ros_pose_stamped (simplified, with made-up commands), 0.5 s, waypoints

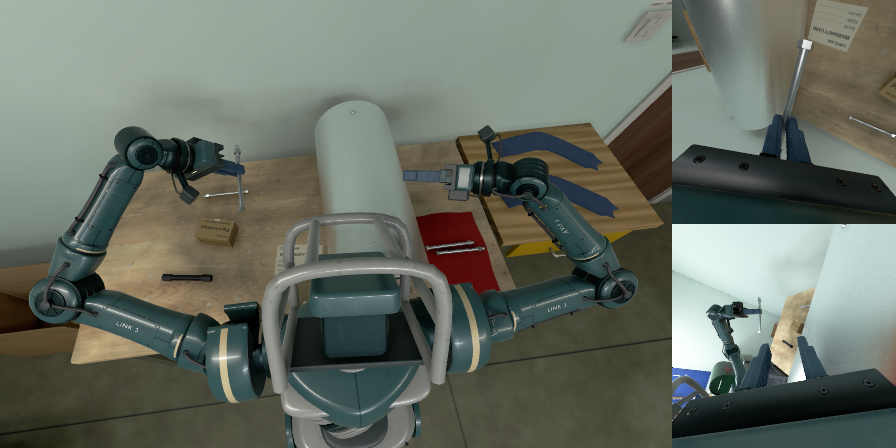R 331 -171 1207, 41 85 -33, 49 -52 -70, 37. L 429 210 1162, 30 -59 -75, 19 81 -56, 8. Base. Camera -54 28 1728, 48 -5 -87, -11 -99 -1
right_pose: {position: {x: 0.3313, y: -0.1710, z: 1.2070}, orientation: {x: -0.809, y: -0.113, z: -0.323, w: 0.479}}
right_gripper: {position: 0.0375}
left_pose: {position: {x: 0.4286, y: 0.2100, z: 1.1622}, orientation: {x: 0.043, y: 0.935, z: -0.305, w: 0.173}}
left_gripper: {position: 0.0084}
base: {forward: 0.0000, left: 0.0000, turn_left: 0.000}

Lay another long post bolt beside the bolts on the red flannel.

right_pose: {position: {x: 0.3312, y: -0.1710, z: 1.2069}, orientation: {x: -0.809, y: -0.114, z: -0.323, w: 0.478}}
left_pose: {position: {x: 0.3961, y: 0.0108, z: 1.1908}, orientation: {x: 0.060, y: 0.887, z: -0.396, w: 0.231}}
left_gripper: {position: 0.0002}
